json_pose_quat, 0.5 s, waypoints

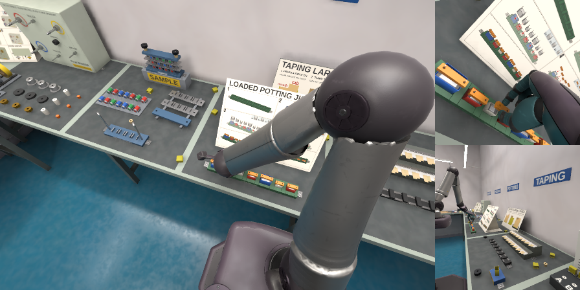R 354 204 75, -2 -21 -98, 100 -1 -2, 2, tips 15 34 124, 16 58 126, 6 44 70, -10 41 63, -21 40 57. Base. Head 20 57. Camera 7 179 741, 52 18 -84, 34 -94 0
{"arm": {"position": [0.354, 0.204, 0.075], "rotation": [0.069, 0.707, 0.699, -0.083], "gripper": 0.002, "thumb": [0.015, 0.034, 0.124], "index": [0.016, 0.058, 0.126], "middle": [0.006, 0.044, 0.070], "ring": [-0.010, 0.041, 0.063], "little": [-0.021, 0.040, 0.057]}, "base": [0.000, 0.000, 0.000], "head": [0.345, 0.990]}

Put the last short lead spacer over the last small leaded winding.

{"arm": {"position": [0.355, 0.204, 0.058], "rotation": [0.071, 0.705, 0.701, -0.080], "gripper": 0.000, "thumb": [0.015, 0.037, 0.124], "index": [0.016, 0.054, 0.126]}, "head": [0.343, 0.990]}
